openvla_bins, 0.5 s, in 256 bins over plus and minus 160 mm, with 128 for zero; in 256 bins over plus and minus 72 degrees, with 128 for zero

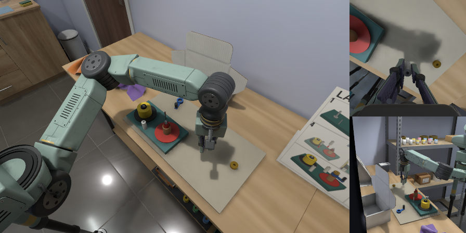R 107 97 604, 4 63 77, 99 10 -14, 15. Base. Camera 629, -4 -63 -77

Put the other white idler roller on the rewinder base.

67 59 153 128 128 128 1 128 128 128
